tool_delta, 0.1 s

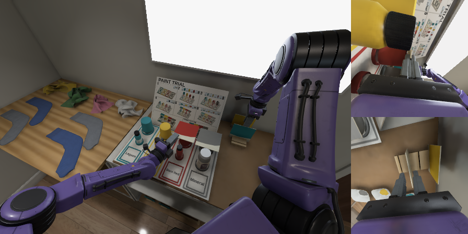R 375 527 489, 0 100 0, 37 0 93, 22. L 1 560 425, 60 0 80, 0 -100 0, 2. Base. Camera 684, 0 70 71, 100 0 0

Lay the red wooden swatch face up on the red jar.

R500500500 L500492500500500500498
